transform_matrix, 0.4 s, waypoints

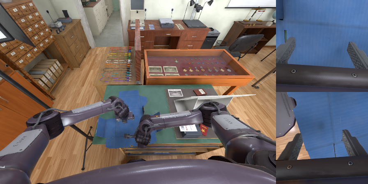R 318 -50 50, 23 1 -97, 97 -11 23, 75. L 467 42 46, 19 -3 -98, -2 -100 2, 100. Base. Camera 132 -10 785, 62 -8 -78, -12 -99 0
right matrix: 0.103 0.968 0.231 0.318 0.994 -0.107 0.005 -0.050 0.030 0.229 -0.973 0.050; gripper: 0.075
left matrix: 0.981 -0.022 0.192 0.467 -0.017 -0.999 -0.027 0.042 0.192 0.023 -0.981 0.046; gripper: 0.100
base: 0.000 0.000 0.000

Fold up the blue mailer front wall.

right matrix: 0.024 0.967 0.255 0.309 1.000 -0.023 -0.007 -0.036 -0.001 0.256 -0.967 0.042
left matrix: 0.978 -0.021 0.208 0.466 -0.020 -1.000 -0.005 0.040 0.208 0.000 -0.978 0.037
